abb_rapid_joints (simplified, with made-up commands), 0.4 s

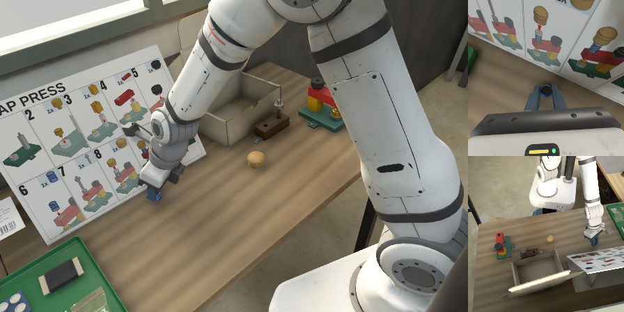R joints -38 23 120 22 13 149, 469 345 27, 26 32 -91, 76 -65 0, 23. Torso joints 424. Camera -126 335 593, 72 -23 -65, -36 -93 -7
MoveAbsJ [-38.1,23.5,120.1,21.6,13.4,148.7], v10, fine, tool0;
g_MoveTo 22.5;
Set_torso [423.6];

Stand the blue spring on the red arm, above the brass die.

MoveAbsJ [-36.1,18.2,120.9,15.6,17.4,155.5], v100, fine, tool0;
g_MoveTo 12.2;
